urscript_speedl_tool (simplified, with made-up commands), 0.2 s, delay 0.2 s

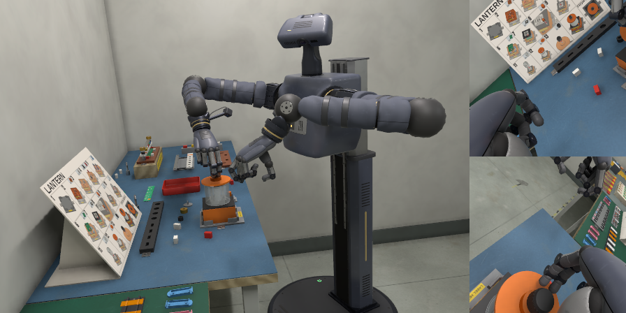R -101 389 1285, 0 100 0, 28 0 -96, 39, tips 15 20 124, 24 74 125, 6 73 125, -10 40 66, -22 39 59. L 18 363 1053, 0 100 0, 100 0 0, 30, tips 16 -16 107, 16 -78 107, 6 -44 74, -10 -41 66, -21 -39 60. Base. Camera 555, -2 26 97, 100 9 0

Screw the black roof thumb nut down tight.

right: speedl(in_tool([-0.004, 0.001, 0.003, 0.01, -0.01, -2.03]), a=5)
right: rq_move(152)
right: set_thumb([0.000, 0.000, 0.000])
right: set_index([0.000, 0.000, 0.000])
right: set_middle([0.000, 0.000, 0.000])
right: set_ring([0.000, 0.000, 0.000])
right: set_little([0.000, 0.000, 0.000])
left: speedl(in_tool([0.000, 0.000, 0.000, 0.00, 0.00, 0.00]), a=5)
left: rq_move(177)
left: set_thumb([0.000, 0.000, 0.000])
left: set_index([0.000, 0.000, 0.000])
left: set_middle([0.000, 0.000, 0.000])
left: set_ring([0.000, 0.000, 0.000])
left: set_little([0.000, 0.000, 0.000])
set_base([0.000, 0.000, 0.00])
